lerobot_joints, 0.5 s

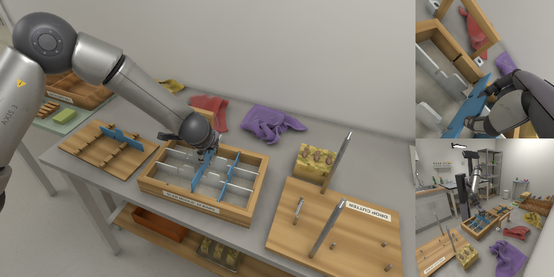R joints 144 34 -70 101 -88 39 72, 265 -598 110, -2 1 -100, 80 -59 -2, 21, tips 13 15 105, 13 59 106, 5 38 53, -9 36 48. Torso joints 767. Base. Camera -239 -484 651, 71 -17 -68, -25 -97 -2
{"j1.pos": 144.2, "j2.pos": 34.0, "j3.pos": -70.1, "j4.pos": 100.8, "j5.pos": -88.0, "j6.pos": 39.3, "j7.pos": 72.2, "grip.pos": 26, "thumb_x.pos": 12.8, "thumb_y.pos": 14.9, "thumb_z.pos": 104.5, "index_x.pos": 12.8, "index_y.pos": 58.5, "index_z.pos": 105.7, "middle_x.pos": 5.4, "middle_y.pos": 37.5, "middle_z.pos": 53.2, "ring_x.pos": -8.6, "ring_y.pos": 35.9, "ring_z.pos": 47.5, "t1.pos": 766.8, "forward.pos": 0.0, "left.pos": 0.0, "turn_left.pos": 0.0}

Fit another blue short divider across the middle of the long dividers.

{"j1.pos": 145.8, "j2.pos": 35.0, "j3.pos": -70.0, "j4.pos": 102.6, "j5.pos": -83.4, "j6.pos": 38.7, "j7.pos": 66.0, "grip.pos": 6, "thumb_x.pos": 13.7, "thumb_y.pos": 26.1, "thumb_z.pos": 102.7, "index_x.pos": 14.2, "index_y.pos": 47.4, "index_z.pos": 102.9, "middle_x.pos": 5.4, "middle_y.pos": 37.1, "middle_z.pos": 53.4, "ring_x.pos": -8.6, "ring_y.pos": 35.9, "ring_z.pos": 47.5, "t1.pos": 766.8, "forward.pos": 0.0, "left.pos": 0.0, "turn_left.pos": 0.0}
